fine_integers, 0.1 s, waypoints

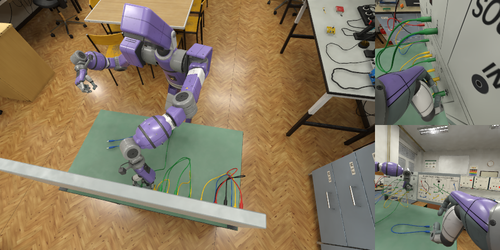R 377 -345 232, 22 62 -75, 88 20 42, 9, tips 18 30 106, 18 65 108, 6 43 74, -10 40 66. L 733 186 199, 56 -26 -79, 19 -89 42, 0, tips 18 -35 107, 19 -55 109, 7 -45 62, -10 -44 55. Base. Camera 765 467 1018, -43 -23 -87, -40 91 -4
37670,-34525,23169,-15776,-22818,-10104,922,1761,2972,10619,1767,6458,10759,632,4330,7376,-1014,4049,6569,73267,18620,19879,26320,4348,7584,0,1843,-3512,10668,1852,-5524,10884,676,-4489,6214,-1047,-4376,5535,0,0,0

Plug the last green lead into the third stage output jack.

37796,-34442,23201,-15757,-22789,-10069,900,1759,2988,10617,1777,6472,10764,630,4339,7396,-1016,4048,6579,73371,18621,19882,26302,4360,7623,0,2043,-5512,9368,2252,-3723,9484,676,-4548,6136,-1048,-4394,5497,30,-10,-5
